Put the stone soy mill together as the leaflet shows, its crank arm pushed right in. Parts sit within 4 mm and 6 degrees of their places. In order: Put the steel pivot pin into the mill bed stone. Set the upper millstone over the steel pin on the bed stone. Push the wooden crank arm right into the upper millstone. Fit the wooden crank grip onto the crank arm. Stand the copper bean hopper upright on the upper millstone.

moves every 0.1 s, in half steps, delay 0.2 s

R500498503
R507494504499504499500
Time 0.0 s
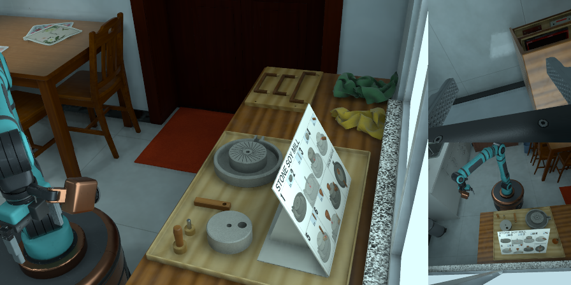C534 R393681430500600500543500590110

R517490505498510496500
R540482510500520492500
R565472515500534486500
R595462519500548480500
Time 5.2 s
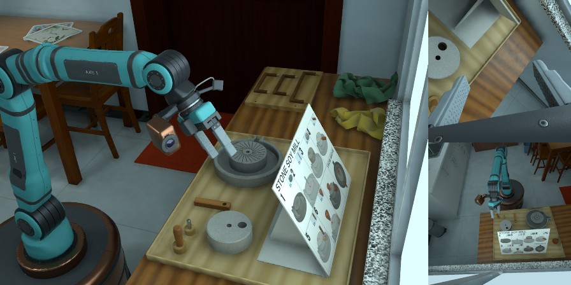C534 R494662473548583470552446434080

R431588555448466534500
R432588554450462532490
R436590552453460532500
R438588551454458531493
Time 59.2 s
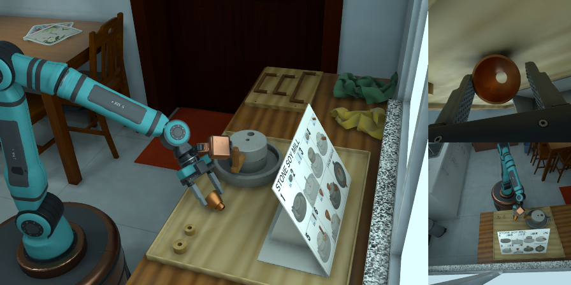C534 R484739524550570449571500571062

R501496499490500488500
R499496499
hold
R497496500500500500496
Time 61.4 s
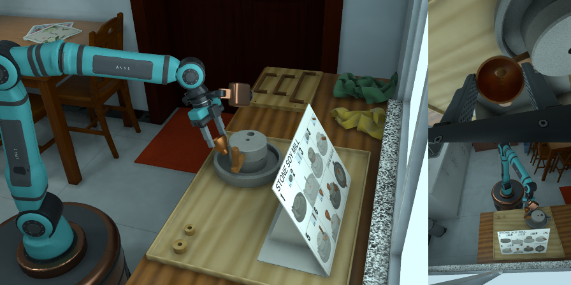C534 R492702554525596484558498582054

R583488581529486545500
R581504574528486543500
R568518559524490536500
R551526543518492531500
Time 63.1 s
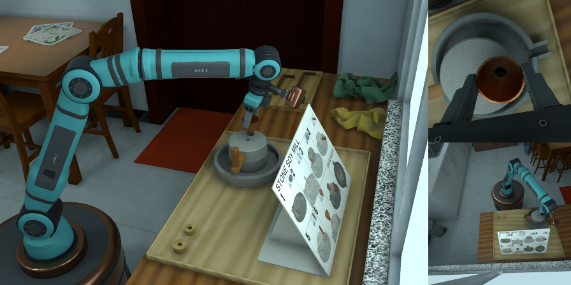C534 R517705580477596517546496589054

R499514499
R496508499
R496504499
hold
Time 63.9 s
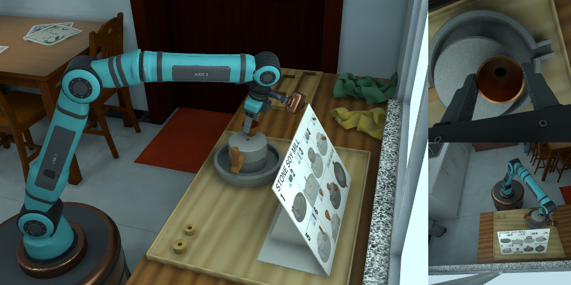C534 R517708580477596517546496589055

hold
hold
R497496500
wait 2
R499490499
R500482497
R503468494
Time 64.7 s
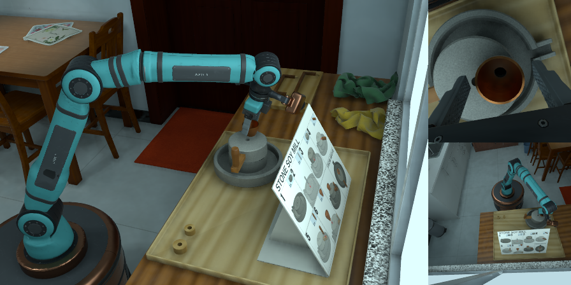C534 R517709580477596517546496589078

R504458490498500496500
R501448487494500489500
R491442486488500480500
R477446486482500466500
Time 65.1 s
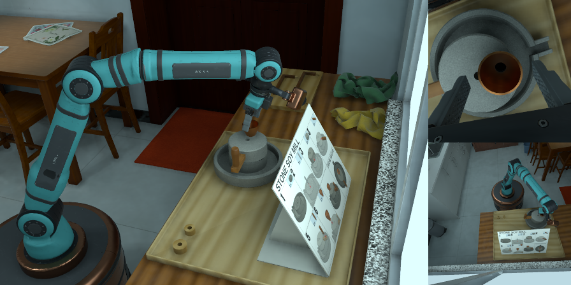C534 R518703579479597515546496589078

R461454485476502455500
R447464486472502446500
R437468485466502440500
R433474486464500436500
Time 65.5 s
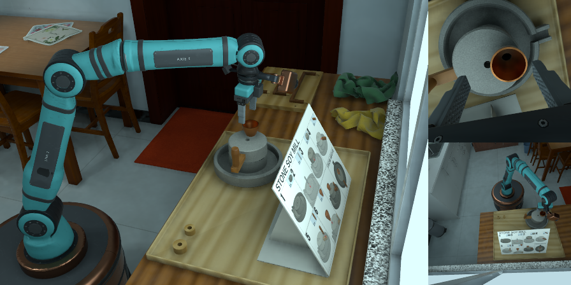C534 R514695577499600505546496589078

R433474486464502436500
R433472489464502436500
R433470492466502437500
R440468496469500443500
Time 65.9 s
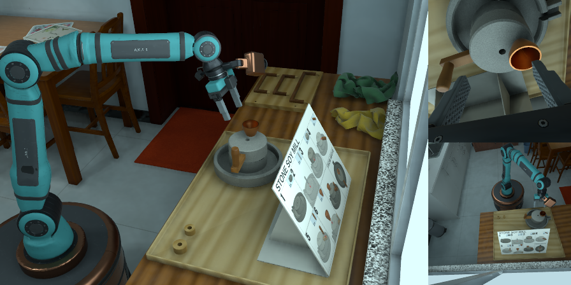C534 R501690574540590481546499589078

R449468498473500453500
R466474501481500465500
R477480501487500476500
hold
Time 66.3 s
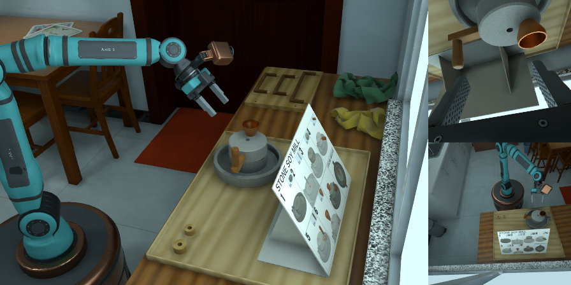C534 R493685574563571468546500589078

hold
hold
hold
hold
hold
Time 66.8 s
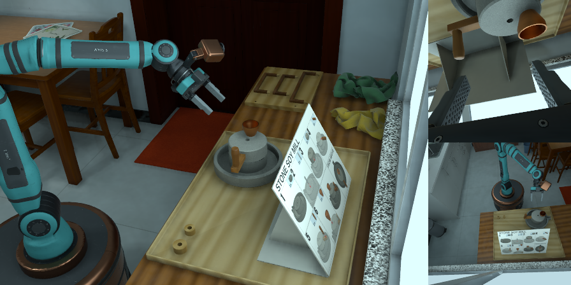C534 R491684574568564465546500589078

hold
R497498497
hold
hold
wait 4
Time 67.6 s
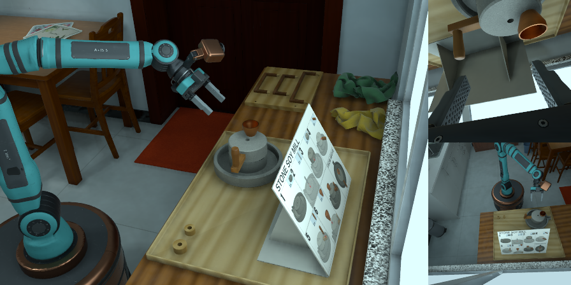C534 R491684574568564465546500589078

hold
hold
hold
hold
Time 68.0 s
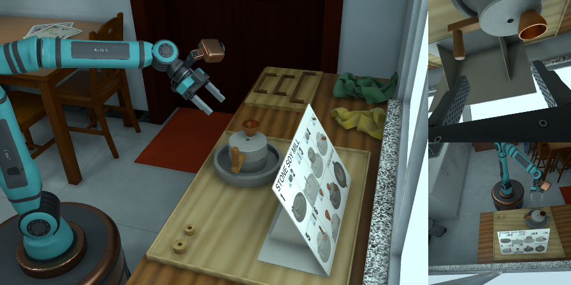C534 R491684574568564465546500589078

done
